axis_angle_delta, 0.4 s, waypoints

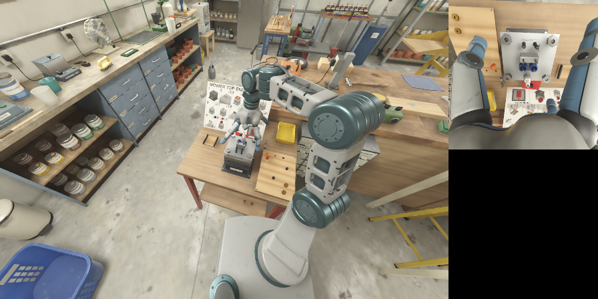R 502 152 236, 0 0 -100, 79 62 0, 160, tips 0 -93 157, 124 0 138, 0 92 158, -124 0 138. Base. Camera 13 175 748, 60 10 -80, 16 -99 0

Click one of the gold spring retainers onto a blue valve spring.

position: -0.7 -1.5 1.4; rotation: 0.08 -0.69 0.72 0.7; gripper: 14.4; thumb: 0.0 1.0 0.0; index: 0.0 0.0 0.0; middle: 0.0 -0.9 0.0; ring: 0.0 0.0 0.0
base: 0.0 0.0 0.0
